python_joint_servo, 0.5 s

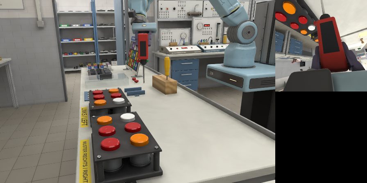R joints 9 35 10 95 18 54 70, 624 72 286, 15 47 -87, -95 30 0, 41. Torso joints 584. Base. Camera 831 952 335, -21 -94 -28, -97 23 -3
arm.servo_j([0.153, 0.604, 0.172, 1.663, 0.319, 0.939, 1.228])
arm.gripper.move(0.041)
torso.move(0.584)
base.move(0.000, 0.000, 0.000)

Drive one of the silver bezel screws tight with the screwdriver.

arm.servo_j([-0.166, 0.787, 0.037, 1.332, 0.343, 0.871, 1.644])
arm.gripper.move(0.032)
base.move(0.000, 0.000, 0.001)
